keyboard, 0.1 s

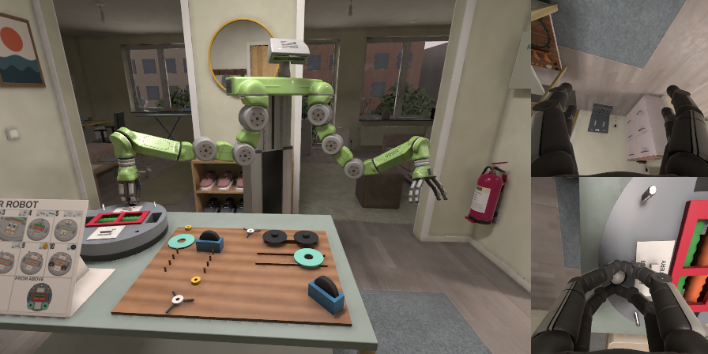R -556 418 982, -3 100 -4, 11 -4 -99, 0, tips 21 -3 145, 18 7 147, -18 -1 142, -18 -10 147. L 736 475 1092, 8 90 -43, 98 1 20, 126, tips 18 74 147, 18 -74 147, -18 -74 147, -18 74 147. Base. Camera 506, 0 31 95, 100 1 0

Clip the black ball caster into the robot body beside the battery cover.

R> a1 r7
